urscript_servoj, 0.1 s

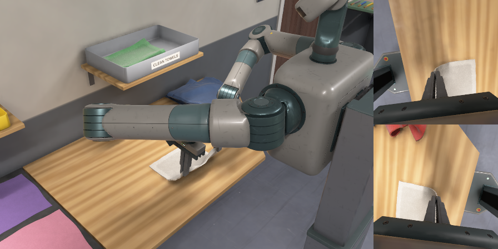R joints 82 24 -114 126 -121 75 19, 438 -74 82, 13 1 -99, -99 0 -13, 4. L joints 82 32 -116 129 58 -74 15, 436 129 81, 12 0 -99, 99 0 12, 4. Torso joints 807. Base. Camera -296 901 1015, 57 -61 -56, -73 -68 0
servoj([1.4288, 0.4227, -1.9957, 2.2066, -2.1081, 1.3077, 0.3381]) # right
rq_move(247) # right
servoj([1.4364, 0.5604, -2.0198, 2.2601, 1.0120, -1.2886, 0.2616]) # left
rq_move(247) # left
set_torso([0.807])
set_base([0.000, 0.000, 0.0000])

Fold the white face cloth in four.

servoj([1.4342, 0.4258, -1.9917, 2.1986, -2.0907, 1.3015, 0.3240]) # right
rq_move(255) # right
servoj([1.4434, 0.5618, -2.0157, 2.2511, 1.0322, -1.2822, 0.2467]) # left
rq_move(255) # left
